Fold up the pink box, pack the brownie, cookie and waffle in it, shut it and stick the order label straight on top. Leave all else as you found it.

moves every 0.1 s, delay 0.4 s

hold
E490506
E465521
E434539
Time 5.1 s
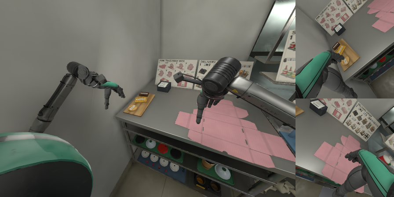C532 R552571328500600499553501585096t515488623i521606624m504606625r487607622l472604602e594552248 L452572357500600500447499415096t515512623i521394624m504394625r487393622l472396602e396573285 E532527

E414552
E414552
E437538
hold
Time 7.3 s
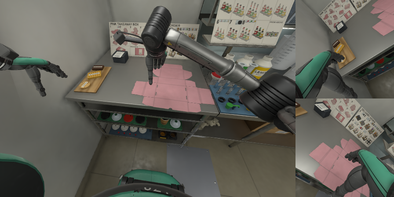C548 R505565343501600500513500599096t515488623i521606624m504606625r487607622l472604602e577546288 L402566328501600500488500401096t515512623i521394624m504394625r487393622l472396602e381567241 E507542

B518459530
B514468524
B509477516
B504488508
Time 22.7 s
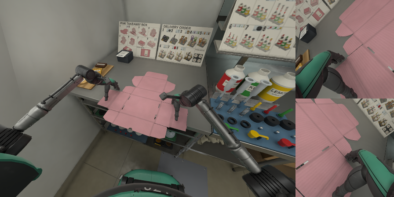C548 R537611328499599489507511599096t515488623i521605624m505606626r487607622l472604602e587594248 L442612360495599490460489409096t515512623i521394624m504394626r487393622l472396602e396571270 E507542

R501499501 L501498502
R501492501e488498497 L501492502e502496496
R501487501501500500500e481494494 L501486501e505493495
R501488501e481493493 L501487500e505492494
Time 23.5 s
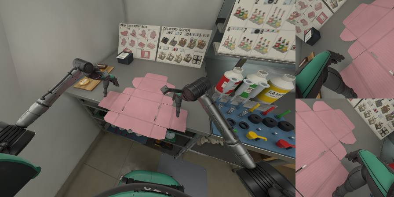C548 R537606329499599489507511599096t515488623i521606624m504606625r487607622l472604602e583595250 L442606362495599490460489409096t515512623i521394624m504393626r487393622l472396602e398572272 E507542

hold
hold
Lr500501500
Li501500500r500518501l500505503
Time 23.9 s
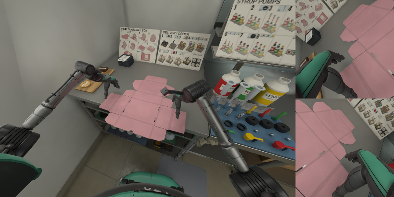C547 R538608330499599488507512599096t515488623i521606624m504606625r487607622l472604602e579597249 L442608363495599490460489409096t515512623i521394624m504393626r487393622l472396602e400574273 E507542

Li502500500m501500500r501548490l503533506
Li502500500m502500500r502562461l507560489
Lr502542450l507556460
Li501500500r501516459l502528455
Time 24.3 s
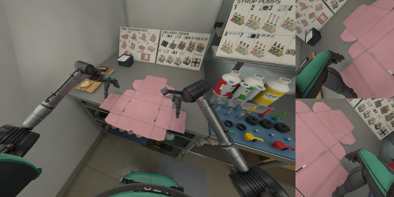C547 R538608330499599488507512599096t515488623i521606624m504606625r487607622l472604602e579597249 L442608363495599490460489409096t515512623i521394624m504393626r487393622l472396602e400574273 E507542

Ll501505473
hold
R500501501500499500500t500502501i500498501m500497501r500498500l500499501 L502501500t500498501i500505501m500502500r501500497l501499495
R494502503501494500500t500507501i500493501m500491500r500492500l500495503 L504501491503503498500t500493501i500511501m500508500
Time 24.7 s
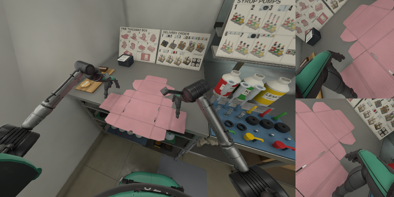C547 R538608330499599488507512599096t515488623i521606624m504606625r487607622l472604602e579597249 L442608363495599490460489409096t515512623i523394624m506393626r489458586l478457590e400574273 E507542

R487503505502487501500t500512501i500489501m500488500r500488500l500492504 L506502479506505496500t500489501i500514501m500512500r500500499
R482503505502483501500t500513501i500487500m500489500r500488500l501492504 L507503473507506494500t500488501i500512500m500511500
R482503505502482501500i500489500m500489500r500488500l501492504 L508502473507506494500t500488500i500510500m500512500
R483504506502482501500i500495500m500495500r500495500l500492503 L508502473507506494500t500490500i500504500m500511500
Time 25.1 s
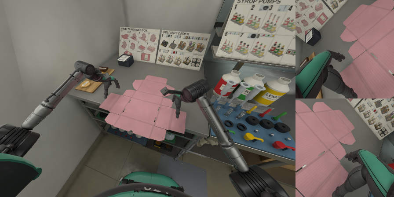C547 R538608330499599488506512599096t515488623i521605624m504605625r487606622l472604602e579597249 L442608363495599490460489409096t515512623i524396625m506394626r490460567l479462562e400574273 E507542

R483504506501482501500t500501498i500496500m500496500r500496500l500497501 L508503473507507494500t500495500i500503500m500505500
R483504506501482501500t500502498i500498500m500498500l500497501 L508503473507507495500t500498500i500501500
R483504505502482501500t500499500i500496500m500497500 L508503473507506495500t500490500i500506500m500503499r500500499l500500499
R483503505502482502500t500512501i500492500m500495500 L508503473507506494500t500499500i500501500m500501500r500499500l500501500
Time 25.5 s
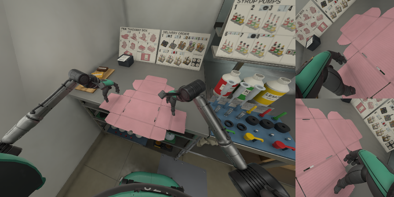C547 R531609333501600491484509598074t515502626i521590625m504591625r488591622l473595607e579596251 L445608353502600500452501412072t515498625i524413625m506408626r490460566l479461559e392575261 E507542

R483503506502483502500t500501500i501500500m499500500 L509503474507507494500t500492500i500504500m500506500r500500499l500500499
R483504506502483501500t500509500i500498500m500498500 L509503474507507495500t500503500i500498500m501500500r500500501l500500501
R483504506502482501500t500497499i500505500m500502500 L508504474506506495500
R483504506502482502500 L508504474506506494500m500498500
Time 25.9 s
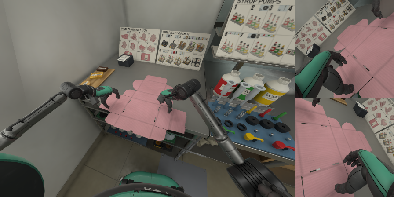C547 R523610335502600493458507590067t515505625i521586625m504586625r488587622l472589609e578595254 L448609341511599511445515418060t515490625i524416626m506414625r490460566l479461559e385571246 E507542

R483503506502483502500i500503500 L508504474507506494500
R484504505502484501500 L508504473507506495500
R485505505502485501500 L508504474507507495500
R489508504501487501500 L509505476507506494500
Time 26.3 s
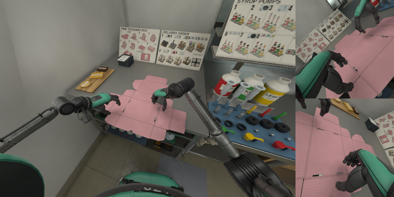C547 R515611337502600496435504576058t515511625i521583625m504584625r488587622l472589609e577593258 L452610329521596520439529426057t515489625i524417626m507416625r490460566l478461560e382568233 E507542

R492511503501490501500 L509508479506505494500
R495513502501494501500e498498503 L509514485506505495500
R498515502e501499502 L510521492506505495500
R500517502 L511527498505504495500
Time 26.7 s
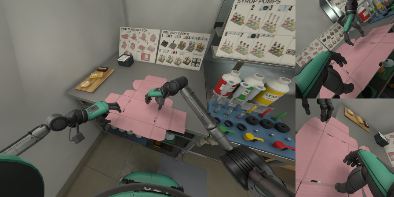C547 R507613339501600500418501558064t515507624i521586625m504586625r488587622l472589609e574591263 L455611318531591528435542436059t515490625i524416626m506416625r490460566l478461560e384567218 E507542

R501517501500500500500 L511528501504503495500
R502511501 L508519502503502497500
R501505501
L501501500500500500500
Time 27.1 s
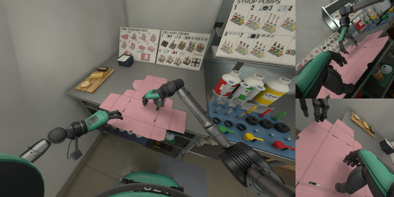C547 R504618340500600501413500549064t515507624i521586625m504586625r488587622l472589609e574590264 L458616311541585534435553445059t515490625i524416626m506416625r490460566l478461560e390573209 E507542

hold
hold
R501504501
R502507501
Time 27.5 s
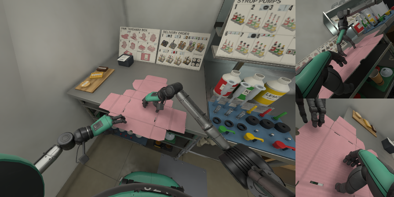C547 R504622340500600501413500549064t515507624i521586625m504586625r488587622l472589609e573591263 L461624311546581537437559450059t515490625i524416626m506416625r490460566l478461560e398581206 E507542

R501508500
R501509500
R502511500
R502512500m500501500
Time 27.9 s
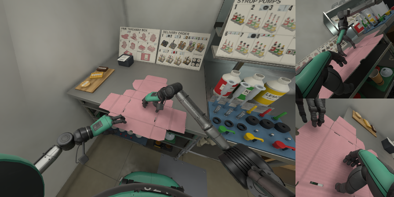C547 R504623340500600501413500549064t515507624i521586625m504586625r488587622l472589609e573591263 L461624310546581537437559450059t515490625i524416626m506416625r490460566l478461560e398581206 E507542

hold
hold
R502513500t500502501m500502500 L505500513
Ri500501500 L508498522
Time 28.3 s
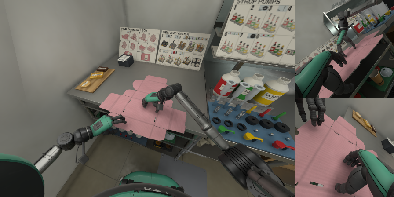C547 R504623341500600501413500549065t515506624i521586625m504585625r488587622l472589609e573591263 L461624311546581537437559450059t515490625i524416626m506416625r490460566l478461560e398581207 E507542

R503514500 L507489520
R503514500t500503500m500500501 L505479514
Rm500499500 L505473513e485488512
L507473515t498496500
Ri501501500 L508475519t498493500
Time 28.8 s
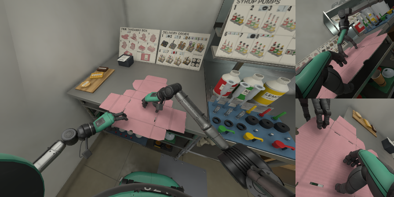C547 R504623341501600501413500549066t515506624i521585625m504587625r488587622l472589609e573591264 L463623316546581537437559450060t516491625i524416626m506416625r490460566l478461560e397583212 E507542

Rt500503500 L509478523t498491500
Rt500504501 L511483526t498490500
Rm501499501 L512488529t498490500
L512493530t498490500
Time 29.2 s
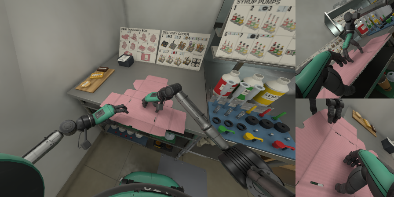C547 R504623341501600501413500549066t515506624i520586625m504587625r488587622l472589609e573591264 L464612321546581537437559450065t516497624i524416626m506416625r490460566l478461560e391578219 E507542

Rt501504501 L513498531t499490500
L513504531t499491500
Rt501504500 L512508528
Rt501503500i500498500m500499500 L509506518
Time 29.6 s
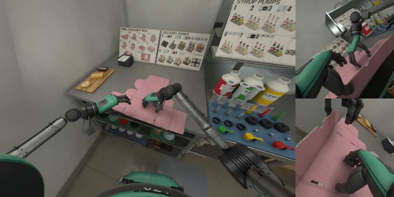C547 R504623341501600501413500550065t514507625i521587625m504586625r488587622l472589609e573591264 L468606331546581537437559449063t515494624i524416626m506416625r490460566l478461560e388576231 E507542

Rt501507500i499495500m500498500 L505503509
Rt501511500i499493500m500497500
Rt501509500i500495500m500498500 L501500500
Rt501507500i500497500 L495495485498499501500t499496500
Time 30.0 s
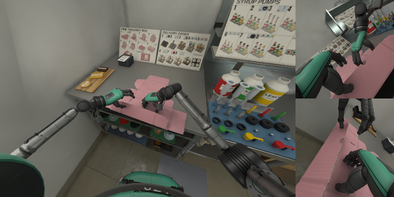C547 R504623341501600501413500549065t515507625i522587625m504586625r488587622l472589609e573591264 L472607342546581536437558449059t515490624i524416626m506416625r490460566l478461560e391581242 E507542

Rt501505500i500499500m500499500 L490490470496498504500t499497500
Rt501504500m500501500 L492491466493498508500t499500500
Ri500500501 L496493473491498511500t499501500
Rt501503500 L500496486493499508500t500502500
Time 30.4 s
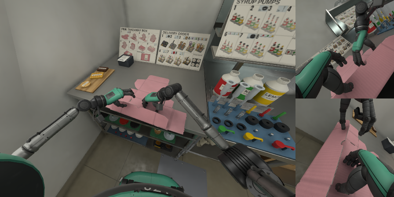C547 R504623341501600501413500549063t514507624i521584625m504585625r488587622l472589609e573591264 L471606341546581537437559449056t515487624i524416626m506416625r490460566l478461560e392582243 E507542

Ri500501500 Lt500503500
Rt501502500 Lt501504500
hold
L502502502
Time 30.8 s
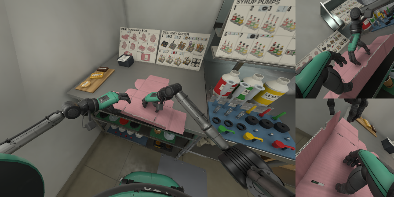C547 R504623341500600501413500549063t514507624i521584625m504585625r488587622l472589609e573591264 L467602328534589530433546442055t514486624i524416626m506416625r490460566l478461560e383569237 E507542

hold
R504503500498500500500t501500501i500503501m500502501r500501500l500502499 L501497505
R505485500498501501500t501492501i500510501m500510501r500509501l500508497 L499489511
R509473501496505503500t501483500i500515500m500515500r500516500l500513495 L497485516499499501500
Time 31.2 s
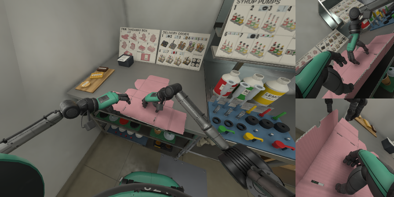C547 R504623341500600501413500549064t514507624i521584625m504585625r488587622l472589609e573591264 L467602327534590529432544441059t515490624i524416626m506416625r490460566l478461560e382568236 E507542

R516475501493509505500t500483498i500515498m500517499l499513494 L496486516498499502500
R520485501490512507500i500511498r500510499 L496492517497498502500
R522489501489514508500m500505500 L496499519496496503500
R522490502489514508500l500502499 L496504521495495504500
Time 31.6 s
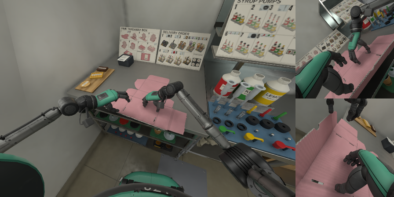C547 R505619340499600499414500550075t515502625i521592626m504592626r488593623l472594607e574591263 L466599329533590529432544441059t515490624i524416626m506416625r490460566l478461560e382567237 E507542

R522491502489513507500r500501500 L495506522494495505500
R522491501489513508500 L495506522494495505500
R522491501489514508500 L495506522494495505500
R523491501489514507500 L494506521495495505500
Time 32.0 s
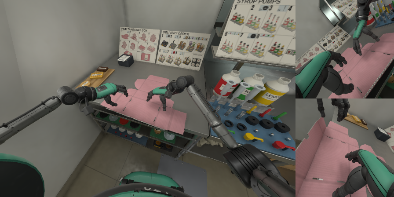C547 R513611340488598486425500566096t515488623i521606624m504606625r487606622l472603603e577590263 L463597336529592525433538436059t515490624i524416626m506416625r490460566l478461560e381565244 E507542

R523491501489513507500 L494506521495495504500
R522492501489513508500 L494507521494495504500
R520493501489513509500 L494507522494495505500
R520495501490513509500 L494506522495495505500
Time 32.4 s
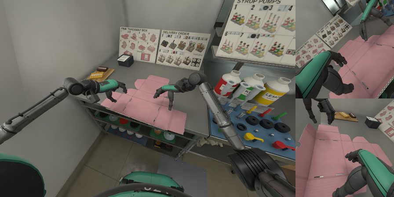C547 R521607339472593475440503580096t515488623i521606624m504606625r487607622l472604602e580590261 L460599345520596518436527429059t515490624i524416626m506416625r490460566l478461560e385568252 E507542

R519496501491513509500 L494506521495495505500
R518498501491513510500 L494506521494495505500
R517499502492513511500 L494507521494495505500
R516501503492513512500 L494507521495495505500
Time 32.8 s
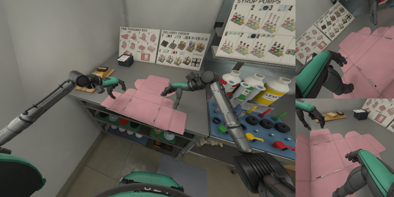C547 R529602339456584468456510589096t515488623i521606624m504606625r487607622l472604602e582591258 L456602354513599511440517422059t515490624i524416626m506416625r490460566l478461560e390571260 E507542

R514502503493512512500 L494507522495495505500
R513503503493512512500 L494506522495495505500
R514503502493513513500 L494507521495496505500
R514503502494513513500 L495508520495496504500
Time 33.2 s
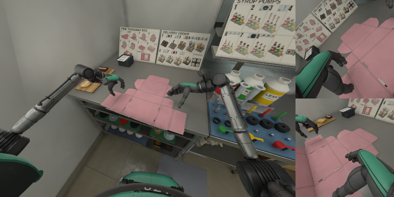C547 R536600339437571469472516595096t515488623i521606624m504606625r487607622l472604602e583593254 L452604362505600503445506417059t515490624i524416626m506416625r490460566l478461560e396573269 E507542

R513503502494512512500 L495509518495496504500
R513503502493512512500 L496512514496497504500
R513503502493513513500 L498517510498498503500
R513503502493513513500 L500521505
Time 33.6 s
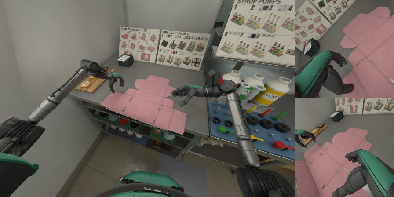C547 R541600340420555477487522597096t515488623i521606624m504606625r487607622l472604602e583596249 L449607371499600495450495413059t515490624i524416626m506416625r490460566l478461560e403572278 E507542

R513503502493513512500 L500521502500499500500
R512503501494512512500 L501519501
R512503501494513512500 L501516501
R512503502493513513500 L501513501
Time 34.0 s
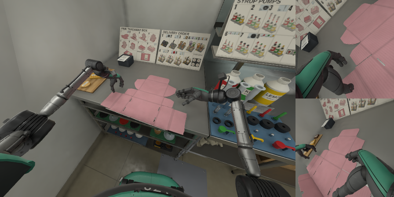C547 R546600341408537489501531595096t515488623i521606624m504606625r487607622l472604602e580599244 L447613375495599490454488412059t515490624i524416626m506416625r490460566l478461560e408572283 E507542

R512503502493513513500e499504484 L501511500
R510503501495509510500 L501509501
R505502501498504505500 L501505501
hold
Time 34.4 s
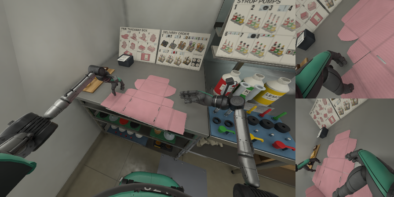C547 R550600342402520505512541590096t515488623i521606624m504606625r487607622l472604602e577602238 L447620376495599490455488412059t515490624i524416626m506416625r490460566l478461560e410574282 E507542

R501501501
hold
hold
hold
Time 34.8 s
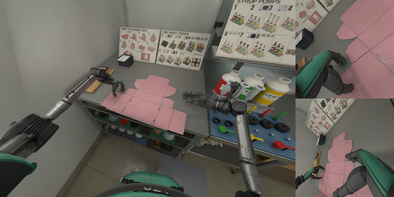C547 R553600343401508515517548586096t515488623i521606624m504606625r487607622l472604602e576603234 L447623376495599490455489412059t515490624i524416626m506416625r490460566l478461560e410575282 E507542

hold
L501502501i500499500
L501503500
hold
L501503501
L501504501
hold
Lm500499500
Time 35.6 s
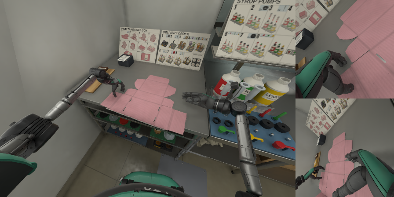C547 R553600343401509515517547586096t515488623i521606624m504606625r487607622l472604602e576603234 L447623376495599490455489412059t515490624i523416625m506416625r490460566l478461560e410575282 E507542

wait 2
Li501499500
hold
L501503499
L502503494m501499501
L503503490500500501500
L502503489
L500503489
L497503488i499501500m500501500
L497502488
